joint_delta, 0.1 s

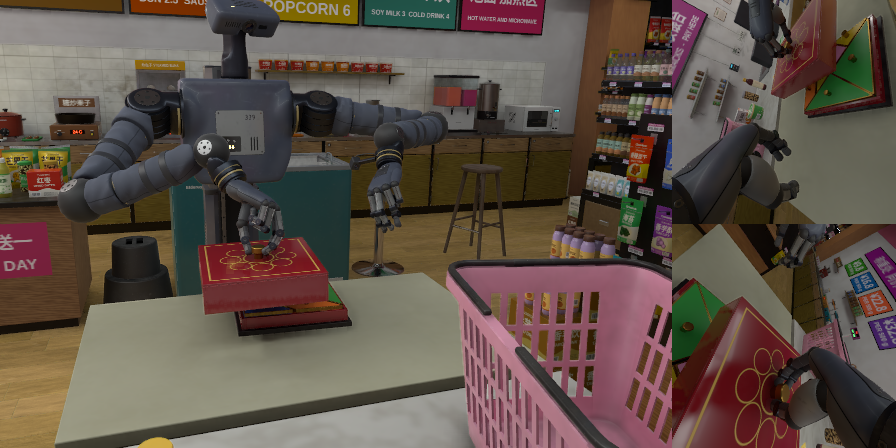R joints 54 29 -56 113 42 -73 -8, 547 -35 160, 41 -15 -90, 40 92 3, 18, tips 15 28 124, 24 59 125, 6 62 125, -11 43 56, -22 42 51. L joints 57 79 -63 131 55 -51 2, 480 279 173, 35 25 -90, -64 77 -4, 36, tips 15 -21 125, 24 -72 125, 6 -72 125, -10 -40 66, -21 -39 59. Torso joints 648. Base. Camera 1569 -222 482, -92 31 -25, 32 95 2

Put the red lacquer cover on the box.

R494448472531443452564485t502522493i498490496m500491496r500500500l501499501 L500501500501500501500501t500500500i500499500m500500500r500500499l500500500 B500500500
